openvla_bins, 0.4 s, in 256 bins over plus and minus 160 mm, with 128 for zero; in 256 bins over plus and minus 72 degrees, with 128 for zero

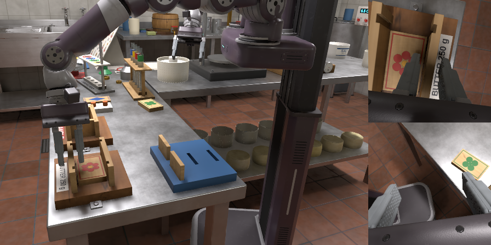R 12 -256 1199, -14 93 -34, -99 -11 11, 94. L -250 80 685, 11 99 2, -93 11 -34, 30. Base. Camera 413, 3 -92 -39

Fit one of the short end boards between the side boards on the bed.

128 128 128 128 128 128 255 129 116 123 128 128 128 82 128 128 128
